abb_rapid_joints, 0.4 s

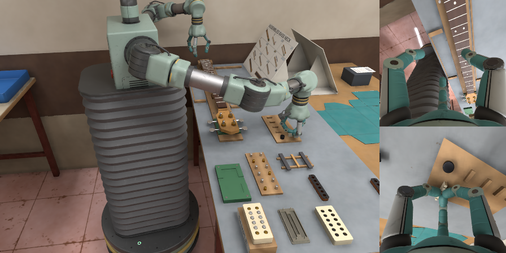R joints 74 31 -81 60 -134 101 101, 619 -270 17, 0 0 -100, 23 97 0, 2, tips 0 -12 132, 6 5 132, -6 4 133. L joints 84 73 -72 122 -130 125 7, 381 372 188, 1 0 -100, 100 4 1, 81, tips 0 49 147, 42 -24 146, -42 -25 147. Torso joints 370. Base. Camera -21 -1134 709, 19 82 -55, 97 -24 -2
T_ROB_R: MoveAbsJ [74.2,30.9,-80.6,60.3,-133.5,100.9,100.8], vmax, fine, tool0;
T_ROB_R: g_MoveTo 2.1;
T_ROB_R: Set_thumb [0.0,-12.5,132.4];
T_ROB_R: Set_index [6.2,4.5,132.2];
T_ROB_R: Set_middle [-5.6,4.4,132.8];
T_ROB_L: MoveAbsJ [83.8,73.2,-71.9,122.3,-129.6,125.4,7.2], vmax, fine, tool0;
T_ROB_L: g_MoveTo 81.3;
T_ROB_L: Set_thumb [0.0,49.1,147.0];
T_ROB_L: Set_index [41.5,-24.1,146.1];
T_ROB_L: Set_middle [-42.1,-24.6,146.7];
Set_torso [370.4];
Set_base [0.0,0.0,0.0];

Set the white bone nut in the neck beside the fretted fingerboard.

T_ROB_R: MoveAbsJ [77.2,33.7,-82.9,70.3,-132.2,103.1,92.7], vmax, fine, tool0;
T_ROB_R: g_MoveTo 0.0;
T_ROB_R: Set_thumb [0.0,-6.0,128.7];
T_ROB_R: Set_index [-0.6,-0.4,126.4];
T_ROB_R: Set_middle [2.4,-1.2,125.8];
T_ROB_L: g_MoveTo 81.5;
T_ROB_L: Set_thumb [0.0,48.9,147.0];
T_ROB_L: Set_index [41.3,-24.5,146.1];
T_ROB_L: Set_middle [-42.3,-24.5,146.6];
